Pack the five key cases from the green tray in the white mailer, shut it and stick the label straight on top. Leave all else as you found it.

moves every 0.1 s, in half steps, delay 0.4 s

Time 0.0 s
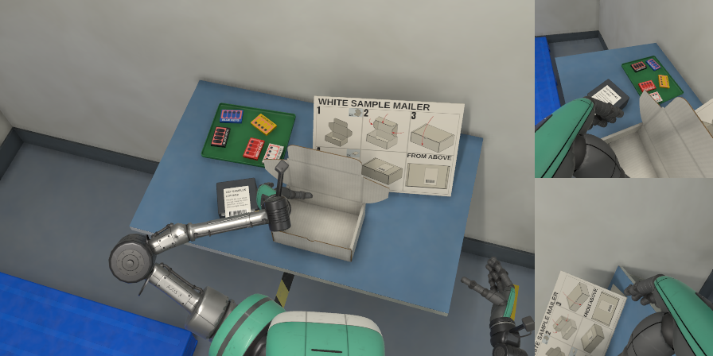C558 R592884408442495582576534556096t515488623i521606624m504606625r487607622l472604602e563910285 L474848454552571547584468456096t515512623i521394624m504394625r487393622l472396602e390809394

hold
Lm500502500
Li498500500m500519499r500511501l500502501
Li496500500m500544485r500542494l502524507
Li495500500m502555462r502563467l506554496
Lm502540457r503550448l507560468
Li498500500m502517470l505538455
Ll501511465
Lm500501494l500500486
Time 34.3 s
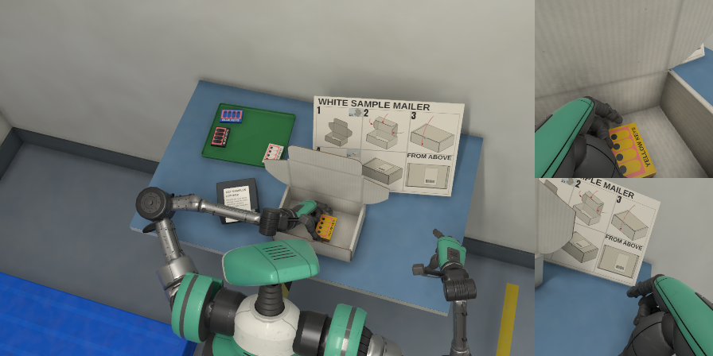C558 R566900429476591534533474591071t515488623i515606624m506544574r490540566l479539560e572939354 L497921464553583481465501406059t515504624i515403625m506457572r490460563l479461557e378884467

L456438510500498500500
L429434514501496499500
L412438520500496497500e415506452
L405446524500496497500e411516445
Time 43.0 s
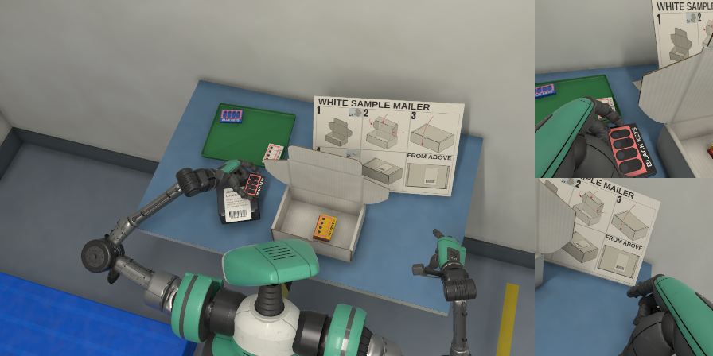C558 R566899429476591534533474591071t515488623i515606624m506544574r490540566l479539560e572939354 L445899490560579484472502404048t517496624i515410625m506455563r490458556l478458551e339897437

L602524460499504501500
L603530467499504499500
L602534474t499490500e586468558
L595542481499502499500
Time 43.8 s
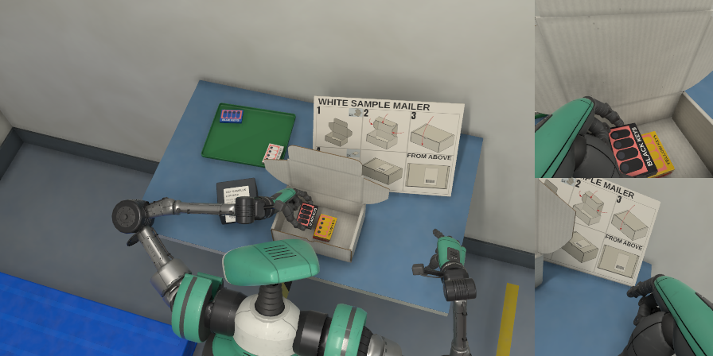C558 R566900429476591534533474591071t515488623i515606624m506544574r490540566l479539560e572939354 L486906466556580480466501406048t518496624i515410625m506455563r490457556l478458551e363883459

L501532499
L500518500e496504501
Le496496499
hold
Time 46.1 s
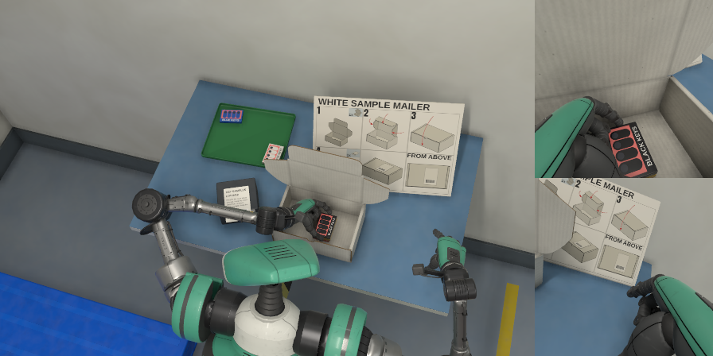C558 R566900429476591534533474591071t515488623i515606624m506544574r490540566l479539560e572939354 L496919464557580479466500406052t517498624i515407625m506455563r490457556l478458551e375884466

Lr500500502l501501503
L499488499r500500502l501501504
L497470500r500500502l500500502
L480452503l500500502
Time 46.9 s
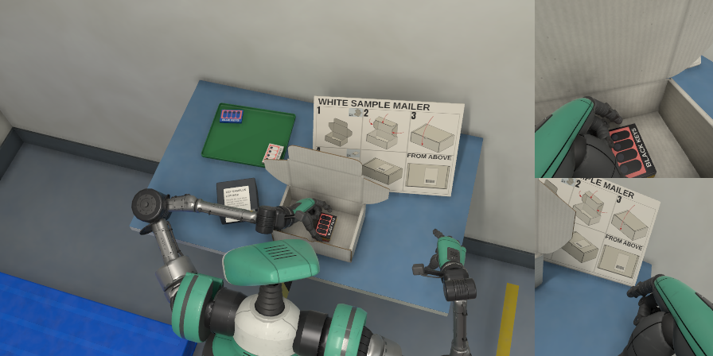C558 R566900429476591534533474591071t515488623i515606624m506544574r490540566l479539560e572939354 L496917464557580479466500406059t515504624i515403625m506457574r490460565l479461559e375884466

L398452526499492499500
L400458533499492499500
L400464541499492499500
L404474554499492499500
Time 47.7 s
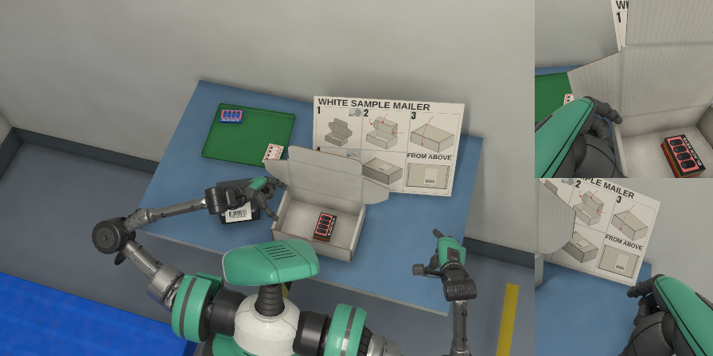C558 R566900429476591534533474591071t515488623i515606624m506544574r490540566l479539560e572939354 L462895474560578484475500403059t515504624i515403625m506457574r490460566l478461560e347890446

L458528602500496497500
L466534605501496499500e504504513
L471534606503496497500e511500520
L473532606503496497500e516498527
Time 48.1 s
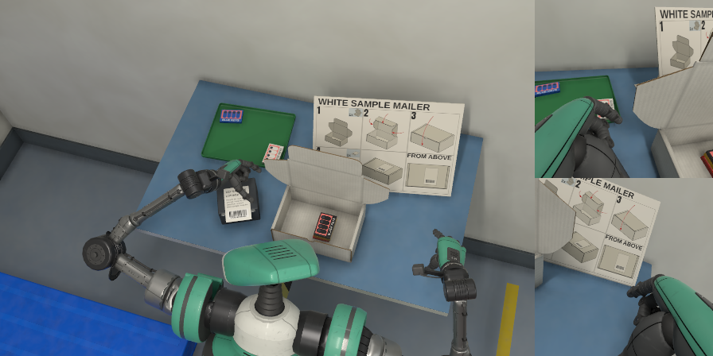C558 R566899429476591534533474591071t515488623i515606624m506544574r490540566l479539560e572939354 L445895490562578486479500402059t515504624i515403625m506457574r490460566l478461560e340896438

L473530609e523498534
L472524610500496497500e530494541
L472518610501496496500
L468514609501494496500
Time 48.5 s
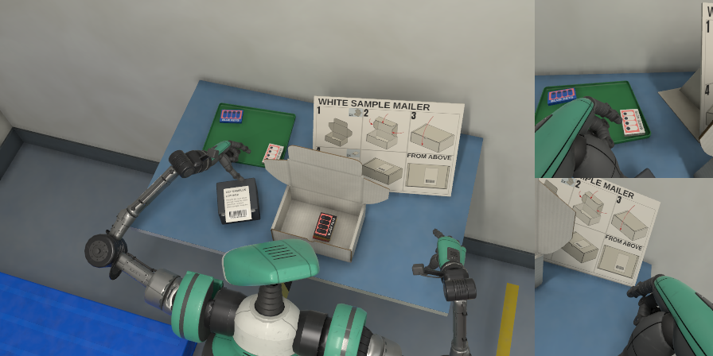C558 R566899429476591535533474591071t515488623i515606624m506544574r490540566l479539560e572938354 L437901511563577488480501402059t515504624i515403625m506457574r490460566l478461560e341897441

L466508610
L465504612500494497500
L464500613500494497500
L466500602501494496500
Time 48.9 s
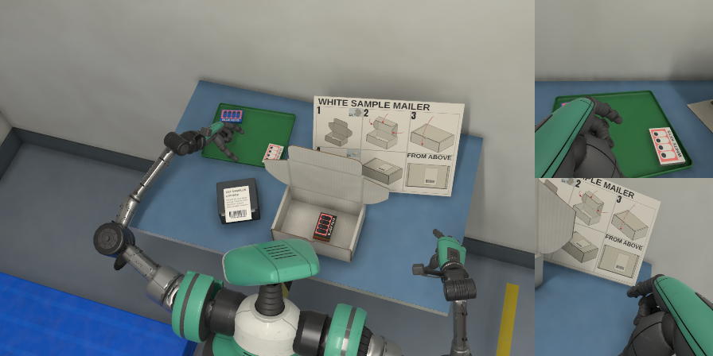C558 R566900429476591534533474591071t515488623i515606624m506544574r490540566l479539560e572939355 L431908534564576489482500402059t515504624i515403625m506457574r490460566l478461560e347897448

L472502582
L476504569501496499500
L483510557
L492524537
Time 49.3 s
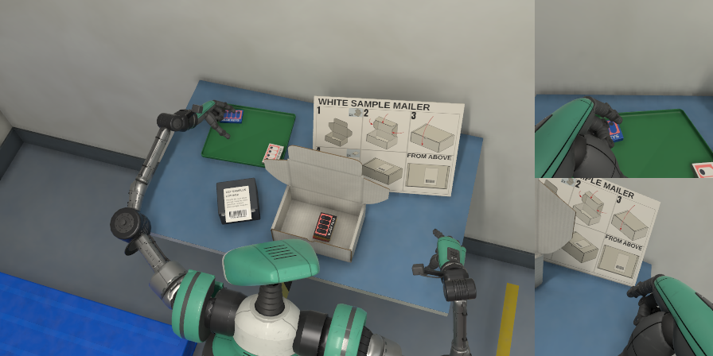C558 R566899429476591534533474591071t515488623i515606624m506544574r490540566l479539560e572939355 L425909554566574490485500401059t515504624i515403625m506457574r490460566l478461560e359896460

L496528518500498500500
hold
L499502501
hold
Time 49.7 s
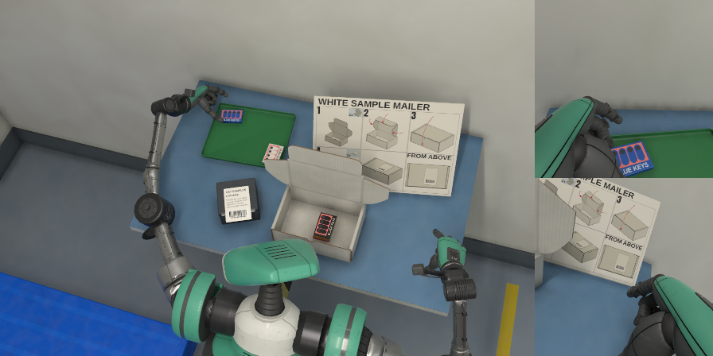C558 R566899429476591534533474591071t515488623i515606624m506544574r490540566l479539560e572939355 L418911572568573491487500401059t515504624i515403625m506457574r490460566l478461560e376895469

hold
hold
L501506499t500497500i500503500
L503514497t500492500i500509500
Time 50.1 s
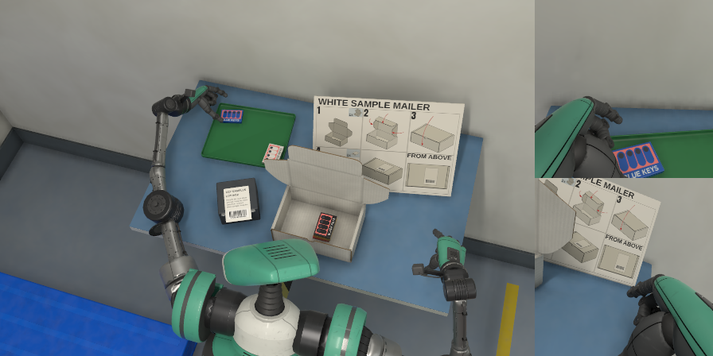C558 R566899429476591534533474591071t515488623i515606624m506544574r490540566l479539560e572939355 L417915574568573492488500401059t515504624i515403625m506457574r490460566l478461560e380896471

L503522497t500488500i501513500
L504524496t499498500i500502500
L504526496t500493500i500506500m500500499r500500499l500500499
L504524496t500498500i500503500m500500501r500501500l501500500e487506496
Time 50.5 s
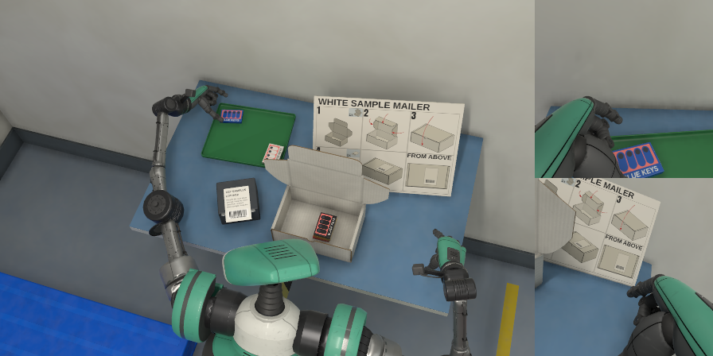C558 R566899429476591534533474591071t515488623i515606624m506544574r490540566l479539560e572939355 L418916574568573492488500401058t515503624i515404625m506457574r490460566l478461560e380897471

L506522497500502500500t500496500m500500501e494504497
L504516499i500502500
L507518499t500494500i500507500m500500498r500499499l500500499
L506512500t500501500i500501500m500500499r500499500l499500500
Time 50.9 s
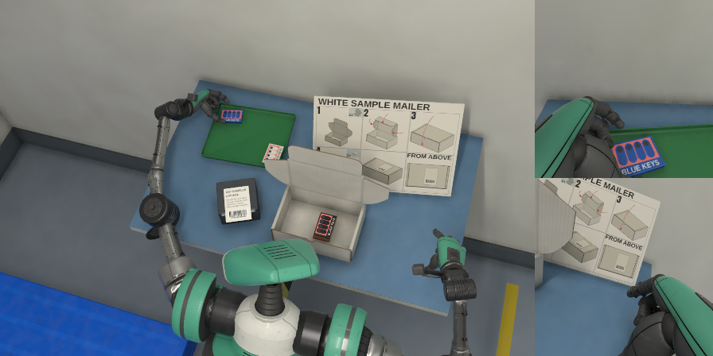C558 R566900429476591534533474591071t515488623i515606624m506544574r490540566l479539560e572939355 L419921573568573492488500401046t515495624i515413625m506457574r490460566l478461560e376900470

L504510499t500499500i500498500l500500501
L504508499m500500501l500500501
L504508499
hold
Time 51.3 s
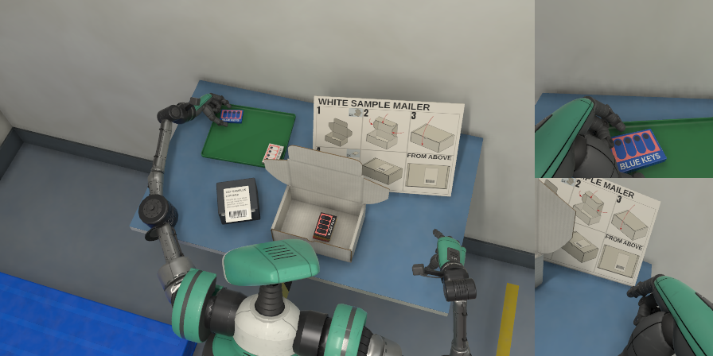C558 R566900429476591534533474591071t515488623i515606624m506544574r490540566l479539560e572939354 L420925573568573491487500401038t515490624i515419625m506457574r490460566l479461559e375901469

hold
L503504500t499494500i500506500
Lt499489500i500511500
Lt499496500i500503500l501500499
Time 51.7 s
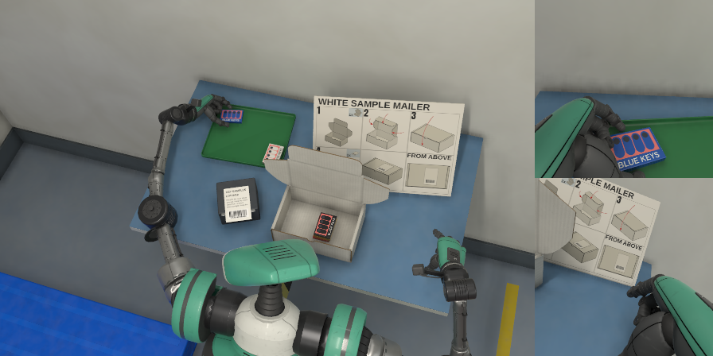C558 R566899429476591534533474591071t515488623i515606624m506544574r490540566l479539560e572939355 L420926573568573492487501401038t516490625i515417625m506457574r490459566l478461560e375902469

Lt499493499i501506499m500500497r500500497l501500497
Lt499492499i501507499
L501500499t499491499i501508499m500500497r500500497l501500497
L501486499t499491499i500508499m500500497r500500497l501500497
L501470499i500509499m500500497r500500497
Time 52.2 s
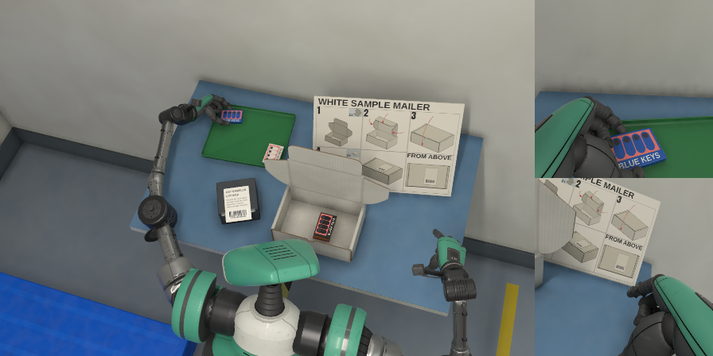C558 R566900429476591534533474591071t515488623i515606624m506544574r490540566l479539560e572939355 L420926573568573492487501401031t517485625i515422625m506457574r490459566l479461560e375902469

L501458499m500500497r500500497l500500498
L499458499t501491499m500500497r500500497l500500498
L499472499
Lm500500497r500499497l500499498
L500498500
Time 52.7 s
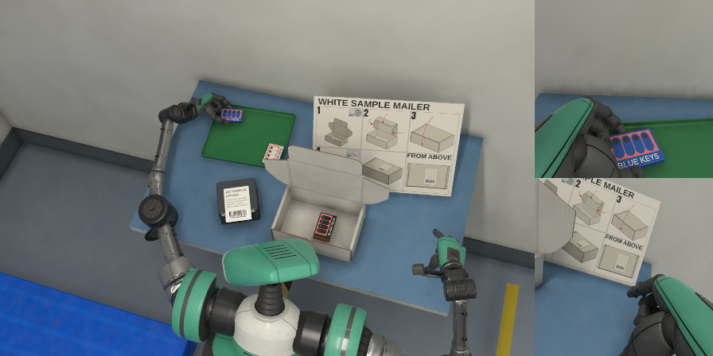C558 R566900429476591534533474591071t515488623i515606624m506544574r490540566l479539560e572939354 L421924573568573491487500401029t515484624i515423625m506457569r490460561l479461555e375900469

hold
L501496496m500499498r500499499l500499499
L508486483
L515476465500502500500
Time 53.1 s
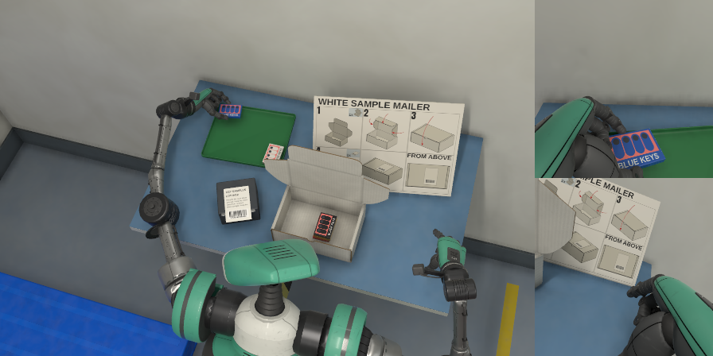C558 R566899429476591534533474591071t515488623i515606624m506544574r490540566l479539560e572939354 L420918573568573491487500401029t516484624i514423625m506457566r490459558l479461553e377898470

L525474435500504503500m500499499r499499499l500499499
L535478411499506504500e418492449
L541480397499506504500e422490445
L541480394497506503500
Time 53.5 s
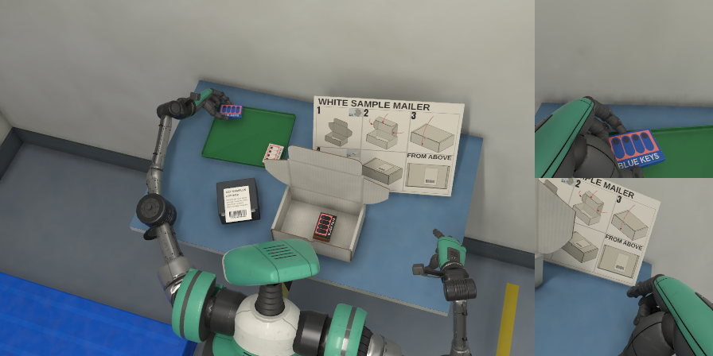C558 R566900430476591534533474591071t515488623i515606624m506544574r490540566l479539560e572939355 L422916571568573491487500401029t516484624i514423625m506456563r490458557l478459551e375898469

L538482391500506503500
L536482392500508503500
L532480391500508503500
L529478391497508503500
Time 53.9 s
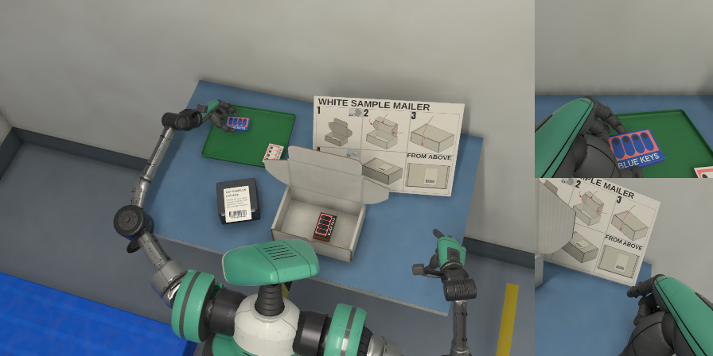C558 R566899429476591534533474591071t515488623i515606624m506544574r490540566l479539560e572939354 L429911553565575489484500401030t516484624i514423625m506455562r490457556l478458551e359896460

L528476390499508504500
L527478391499508504500
L527478391500508503500
L527480391499508501500
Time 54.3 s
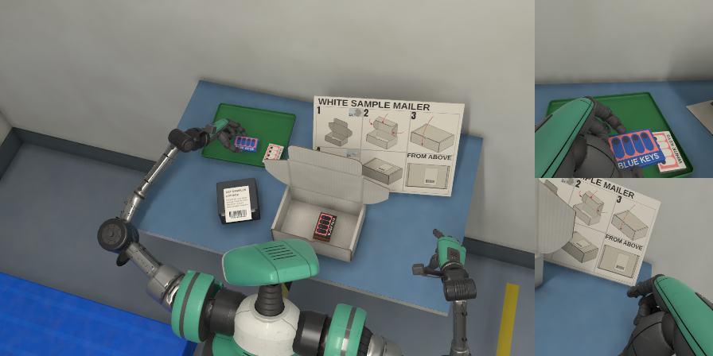C558 R566900429476591534533474591071t515488623i515606624m506544574r490540566l479539560e572939354 L436907531563576487480500402030t516484624i514423625m506455562r490457556l478458551e349897450

L534480392500508503500
L539482395500506503500
Re501500499 L549486399500506503500e500484497
L558492405499506501500
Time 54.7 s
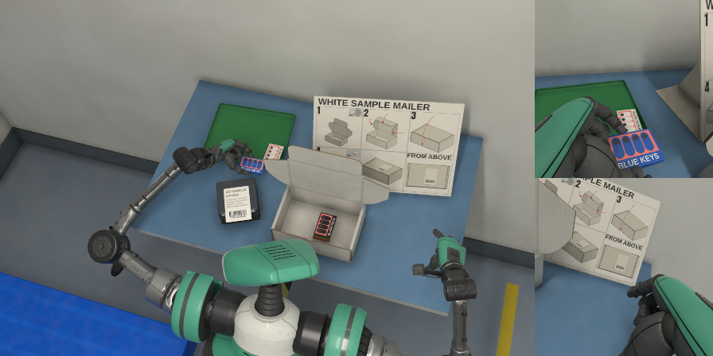C558 R566900429476591534533474591071t515488623i515606624m506544574r490540566l479539560e572939354 L441903511561578485476500403030t516484624i514423625m506455562r490457556l478458551e343897443

L572496416500508503500
L583502428
L593510440500506500500
L597516450500504500500e565458559
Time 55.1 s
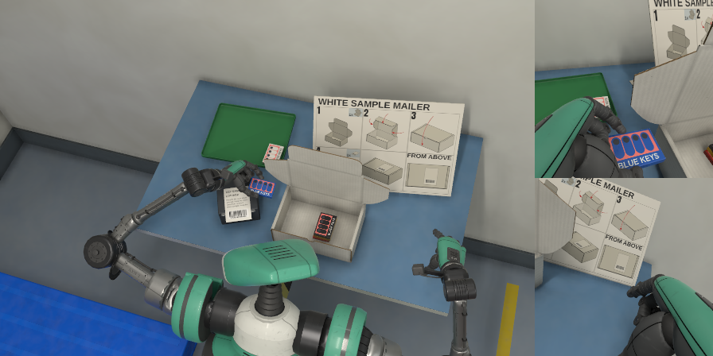C558 R566900429476591534533474591071t515488623i515606624m506544574r490540566l479539560e572939354 L450900487559579483472500404030t516484624i514423625m506455562r490457556l478458551e341896439

L603520461500504500500e577456562
L602524469e589456558
L598532476500502500500
L586538481
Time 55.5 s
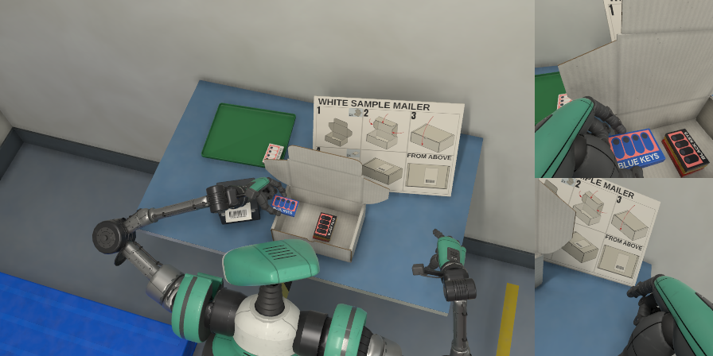C558 R566899429476591534533474591071t515488623i515606624m506544574r490540566l479539560e572938354 L468901473558579480468500405030t516484624i514423625m506455562r490457556l478458551e348890448

L559544488500502500500
L530542496
L510536499
L501530499
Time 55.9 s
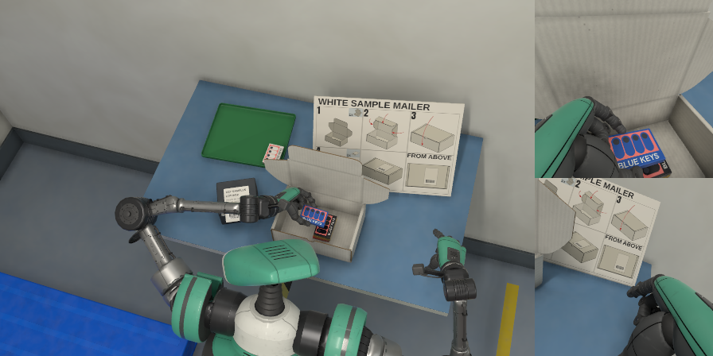C558 R566899429476591534533474591071t515488623i515606624m506544574r490540566l479539560e572938354 L489907466557580479466500406030t516484624i514423625m506455562r490457556l478458551e365882460

L500518500e500502500
hold
Lt502491499i501508499r500499500
hold
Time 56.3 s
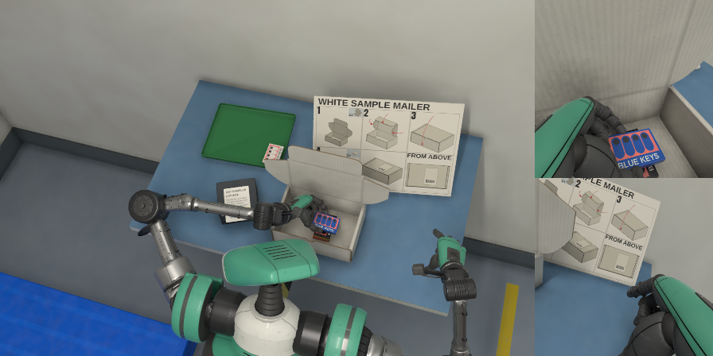C558 R566899429476591534533474591071t515488623i515606624m506544574r490540566l479539560e572938354 L495915465557580479465500406030t516484624i514423625m506455562r490457556l478458551e374883465

Lt501493499i501506499
Lt499498500i500502500r500501500
Lt499501500i500499500
Lt499501500i500499500
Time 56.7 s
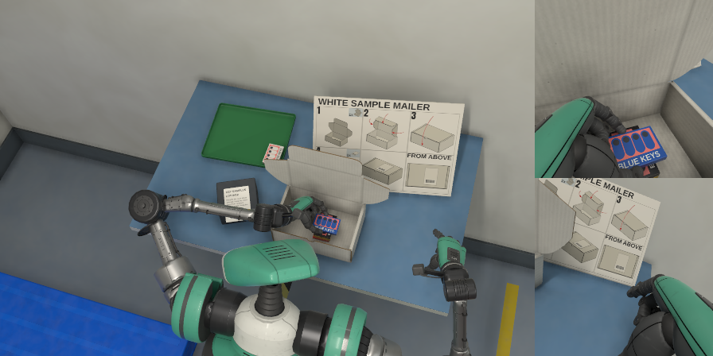C558 R566899429476591534533474591071t515488623i515606624m506544574r490540566l479539560e572938354 L495916465557580479465500406030t516484624i515423625m506455562r490457556l478458551e373883465

Lt500502500i500498500
Lt500503500i500498500
Lt500505500i500495500m500501502r500500501l500501501
Lt499510500i500490500m500501506r500501502l500501503
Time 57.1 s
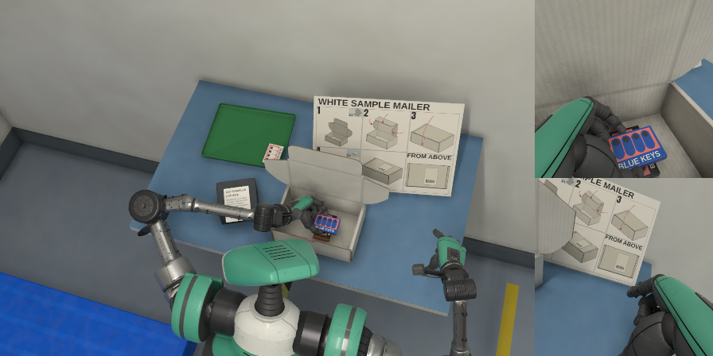C558 R566900429476591534533474591071t515488623i515606624m506544574r490540566l479539560e572938354 L495916465557580479465500406032t516485625i515422625m506455562r490458556l478458551e373883465

Lt499514500i500485500r500502506l501503504
Lt499515500i500484500m500500506r500501504l501501505
Lm500500506r500500503
Lr500500502l500500502
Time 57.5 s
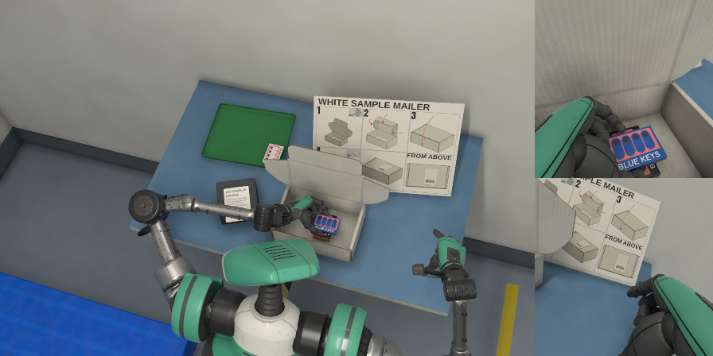C558 R566899429476591534533474591071t515488623i515606624m506544574r490540566l479539560e572938354 L495916465557580479465500406038t516489625i515418625m506455564r490458557l478459551e373883465

Lm500500503r500500502l500500502
Lr500500502
L500496500r500500502l501500502
L497480500r500500502
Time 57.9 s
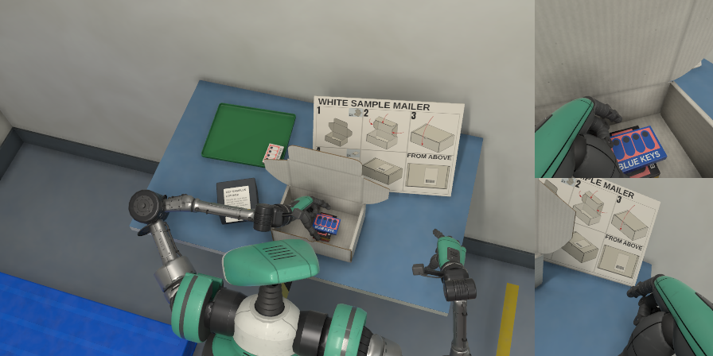C558 R566899429476591534533474591071t515488623i515606624m506544574r490540566l479539560e572938354 L495916465557580479465500406063t515505625i514400625m506456572r490459562l478460556e373883465

L490462501r500500502
L462448507500498500500l500500501
L431444513
L407452517500498500500
L395462523e406526438
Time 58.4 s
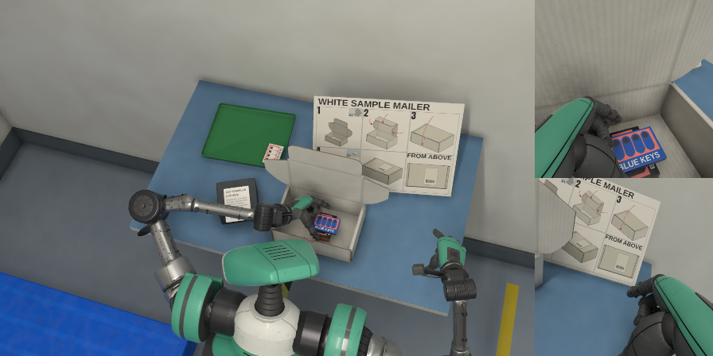C558 R566900429476591534533474591071t515488623i515606624m506544574r490540566l479539560e572938354 L495915465557580479465500406063t515506625i514400625m506456574r490459565l479461559e373883465

L393470529499498499500e408536431
L393474534e418544430
L397478544499498499500e432542432
L405484558497498497500e450536442
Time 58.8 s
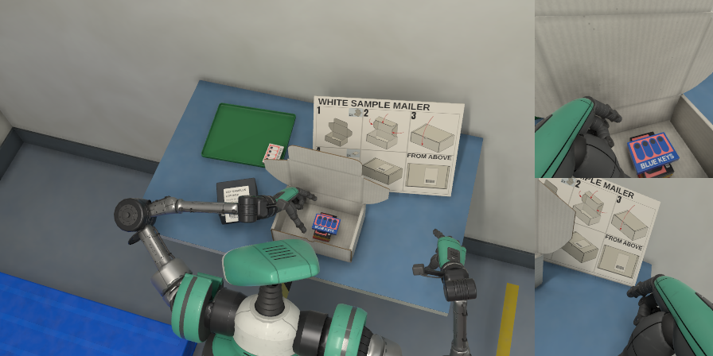C558 R566899429476591534533474591071t515488623i515606624m506544574r490540566l479539560e572938354 L483905468557579480467500406063t515506625i514400625m506456574r490459566l479461560e362884458

L428496581497498497500
L454506601497498497500
L482514612496498496500
L500520613497500494500
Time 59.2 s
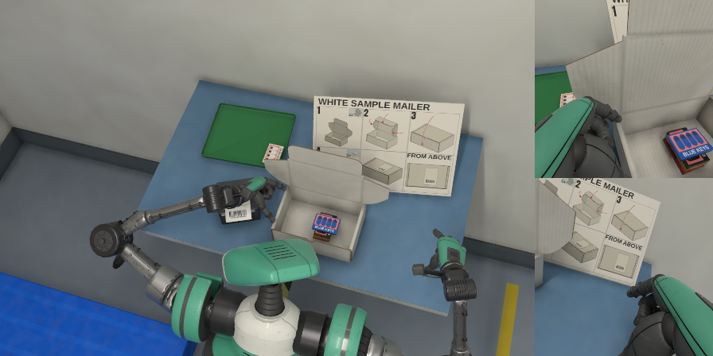C558 R566899429476591534533474591071t515488623i515606624m506544574r490540566l479539560e572938354 L460899475558579481468500405063t515506625i514400625m506456574r490459566l478461560e345892444

L510522615
L516522614501500496500e543492551
L519520614501502496500e547494552
L519522614503502494500e552498552
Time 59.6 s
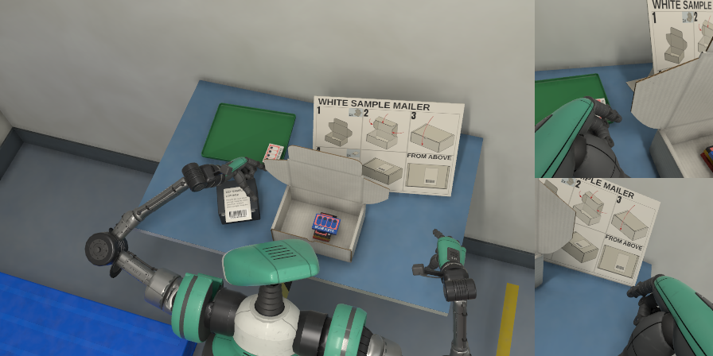C558 R566899429476591534533474591071t515488623i515606624m506544574r490540566l479539560e572939354 L450900494561577479469498405063t515506625i514400625m506456574r490459566l479461560e342896442

L517528610501502496500e555504549
L516530598503502494500
L512538565
L507542533
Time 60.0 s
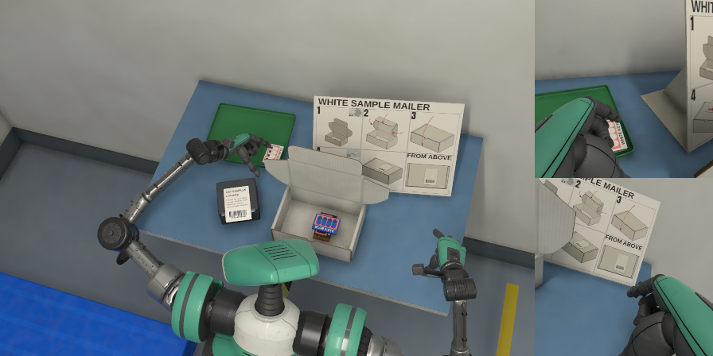C558 R566899429476591535533474591071t515488623i515606624m506544574r490540566l479539560e572938354 L452904518563575477467499405063t515506625i514400625m506456574r490459566l479461560e351894452

L504526510
hold
hold
hold
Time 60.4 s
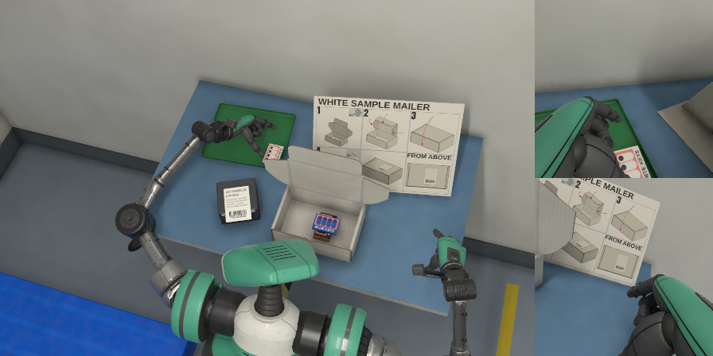C558 R566899429476591535533474591071t515488623i515606624m506544574r490540566l479539560e572938354 L455910536564573476465500406063t515506625i514400625m506456574r490459566l479461560e361896461

L507506499503502500500t500498500i500503500
L513512499506506497500i500503501
L517516497508510497500t501494501i501507501m500500499r500500498l500500498
L517516497508512497500t500498500i500502500m500500501r500501500l501500500
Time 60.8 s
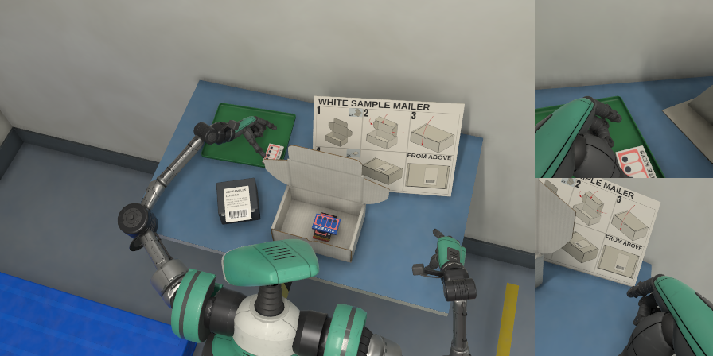C558 R566899429476591534533474591071t515488623i515606624m506544574r490540566l479539560e572938354 L455915538564573477466500406063t515506625i514400625m506456574r490459566l479461560e362898462

L517514497508510497500t500498500i500502500m500501500
L516514499508508497500t500501499i500497499m500500501r500500501l500500501
L510516499t500499500i500501500
L504520499501502499500t500494501i500507501m500500498r500499498l500500498
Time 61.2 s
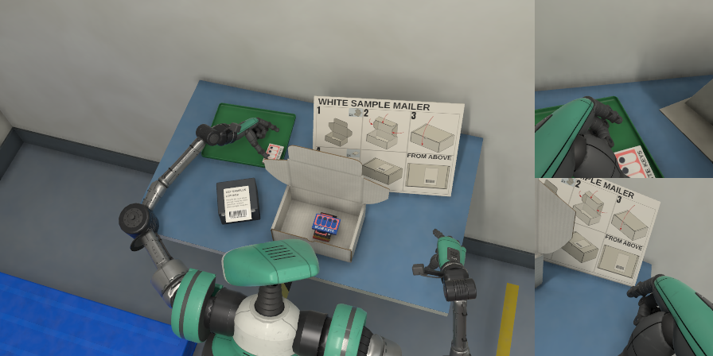C558 R566900429476591534533474591071t515488623i515606624m506544574r490540566l479539560e572938354 L457917538565573477463503407060t515504625i515402626m506456574r490459566l478461560e362899462

L501514501t500501500i500499500m500501500r500500501l501500500
L501506504i500497499m500500501r500500501
L504506510t498503499i500496499m500500501l500500501
L506504514t497502499
